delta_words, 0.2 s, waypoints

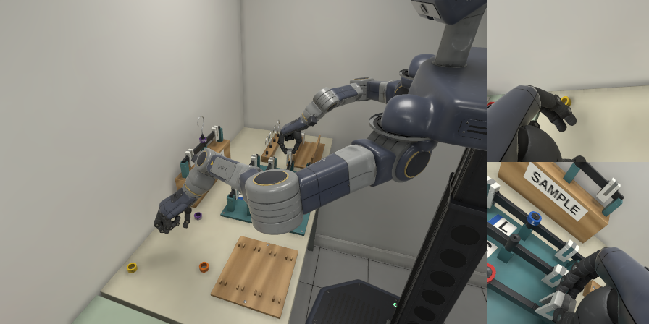R 162 549 971, 1 100 0, -94 1 35, 13, tips 15 32 124, 24 59 126, 7 60 125, -10 42 56, -22 41 51. L -220 597 621, -5 100 -1, 95 5 29, 38, tips 15 -20 125, 24 -73 126, 6 -74 125, -10 -40 66, -22 -39 59. Base. Camera 698, -2 52 85, 100 3 0

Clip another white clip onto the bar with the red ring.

R right 0 tipaway 0 close 12t502520493i498489496m499491496r500499500l500500500 L left 47 down 4 near 25 tipnear 1 ccw 4 tipleft 1 open 1t500500500i500499500m500500500r500500500l500500499
